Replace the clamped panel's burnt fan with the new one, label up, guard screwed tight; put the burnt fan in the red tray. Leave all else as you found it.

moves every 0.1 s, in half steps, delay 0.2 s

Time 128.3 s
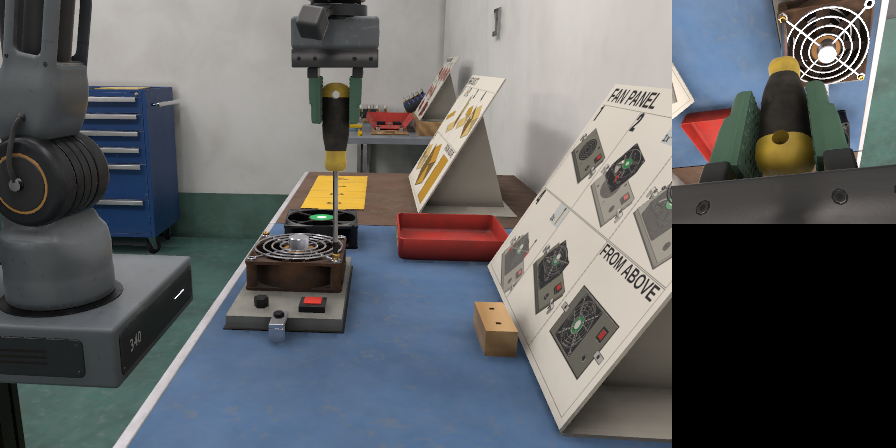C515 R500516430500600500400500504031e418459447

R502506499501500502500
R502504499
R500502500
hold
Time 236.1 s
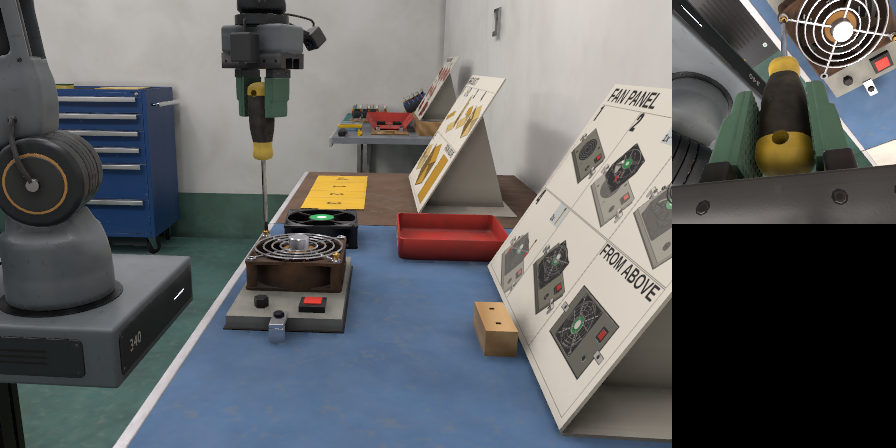C515 R476517459500600499590500456031e393459448

R500506500500446500500
R500508500500446500500
R502508499501444502500
R500508500500444500500
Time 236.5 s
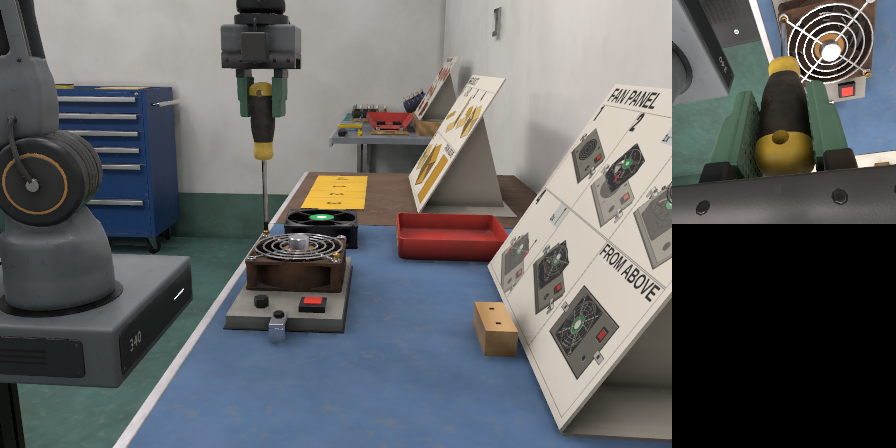C515 R476517459500600499600500494031e393459448

R500506500500446500500
R500508500500446500500
R502506499501450502500
R500498500500470500500
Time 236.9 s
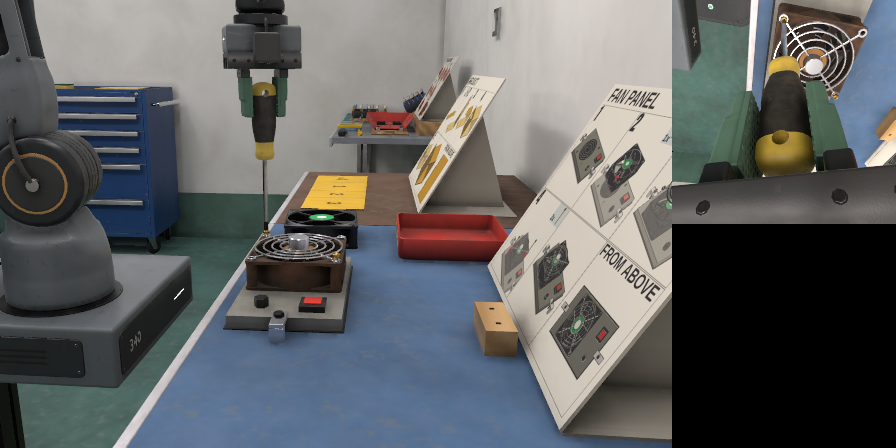C515 R476517459500600499594500534031e392459448

R500496500500494500500
R500496500500506500500
R500498500500510500500
hold
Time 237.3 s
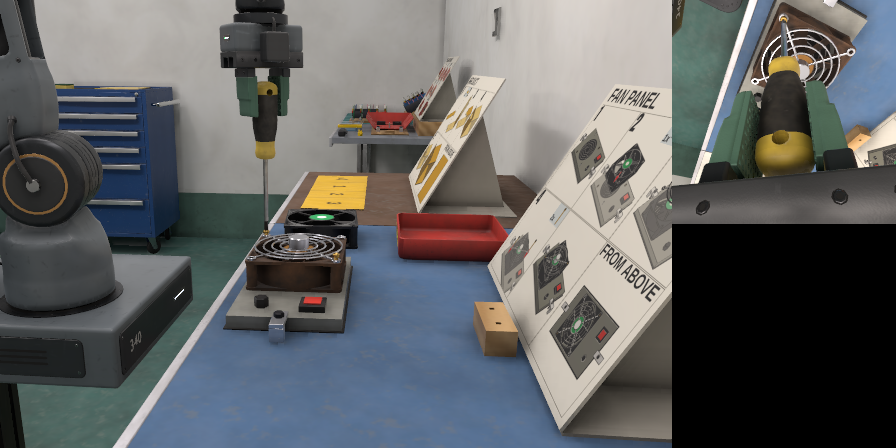C515 R476517459500600499584500554031e392459448

R498496501
R500494500
hold
R500498500
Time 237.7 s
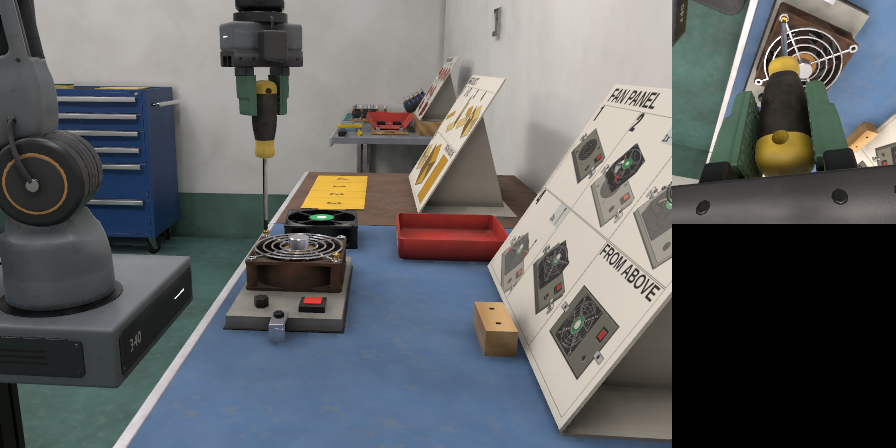C515 R476516459500600499587500550031e392459448

hold
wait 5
R500500500500520500500
R500500500500554500500
R500500500500578500500
